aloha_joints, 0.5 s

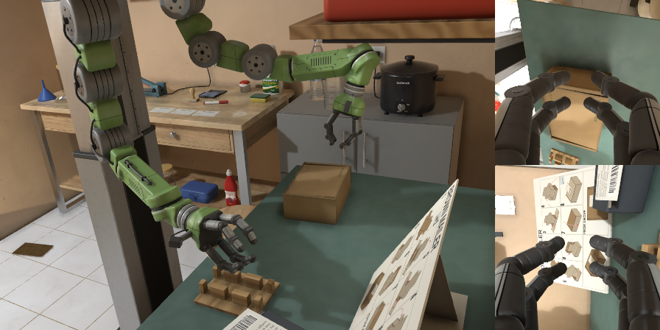R joints 27 -19 6 95 94 -11 87, 532 -386 141, 94 -31 -13, -14 -1 -99, 28, tips 18 -22 146, 18 22 147, -18 22 147, -18 -22 146. L joints 8 23 40 33 128 146 -61, 553 234 140, -25 -15 -96, 96 5 -26, 23, tips 18 23 147, 18 -16 147, -18 -16 147, -18 16 147. Torso joints 817. Base. Camera 911 -1050 672, -43 81 -41, 90 43 -9
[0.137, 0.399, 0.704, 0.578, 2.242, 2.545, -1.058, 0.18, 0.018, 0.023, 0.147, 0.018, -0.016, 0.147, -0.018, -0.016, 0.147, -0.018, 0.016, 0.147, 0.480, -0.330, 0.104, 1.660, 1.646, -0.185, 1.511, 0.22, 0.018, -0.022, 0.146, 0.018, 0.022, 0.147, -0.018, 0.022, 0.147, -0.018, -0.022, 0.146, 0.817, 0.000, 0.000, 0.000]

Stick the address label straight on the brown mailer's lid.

[0.097, 0.567, 0.587, 0.453, 2.200, 2.544, -1.020, 0.00, 0.018, 0.005, 0.143, 0.018, 0.002, 0.140, -0.018, 0.002, 0.140, -0.018, -0.002, 0.140, 0.847, -0.283, 0.305, 1.440, 1.359, -0.681, 2.010, 0.22, 0.018, -0.022, 0.147, 0.018, 0.022, 0.147, -0.018, 0.022, 0.147, -0.018, -0.022, 0.146, 0.817, 0.000, 0.000, 0.000]
